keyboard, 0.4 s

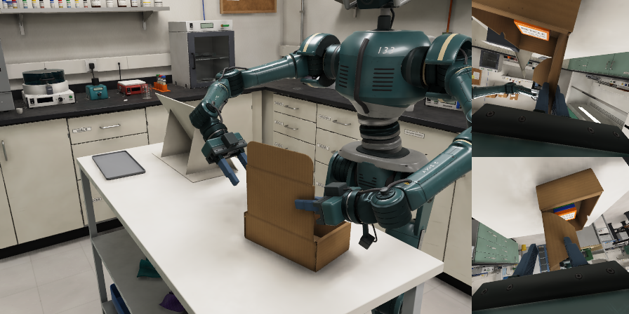R 9 384 978, 50 65 -57, 75 0 66, 53. L 139 394 833, -66 26 70, -72 1 -69, 8. Base. Camera 555, -1 32 95, 100 3 0

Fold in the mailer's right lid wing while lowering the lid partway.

R> d19 f3 w4 k6 q3 j7 L> d12 f1 w12 k8 j8 x8
